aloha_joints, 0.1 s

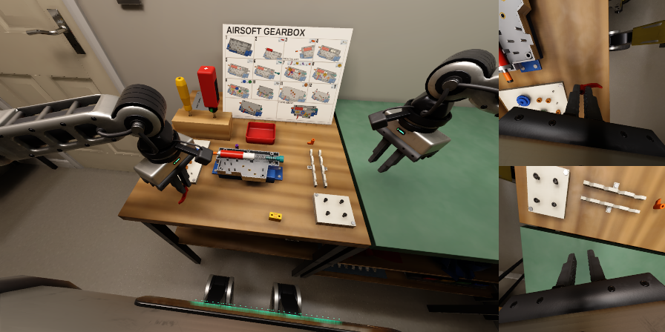R joints 92 62 -95 108 -90 86 -68, 420 -279 102, 0 0 -100, 91 42 0, 22. L joints 68 56 -76 131 -102 94 140, 325 191 71, 0 0 -100, -93 38 0, 10. Torso joints 373. Base. Head 6 52. Camera 114 8 439, 61 6 -79, 11 -99 0
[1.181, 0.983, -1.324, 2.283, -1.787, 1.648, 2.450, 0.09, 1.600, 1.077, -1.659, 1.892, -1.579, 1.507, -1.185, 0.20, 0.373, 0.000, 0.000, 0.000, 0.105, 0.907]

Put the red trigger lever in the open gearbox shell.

[1.263, 0.799, -1.295, 2.144, -1.725, 1.729, 2.430, 0.07, 1.599, 1.077, -1.659, 1.890, -1.578, 1.506, -1.186, 0.20, 0.373, 0.000, 0.000, 0.000, 0.104, 0.907]
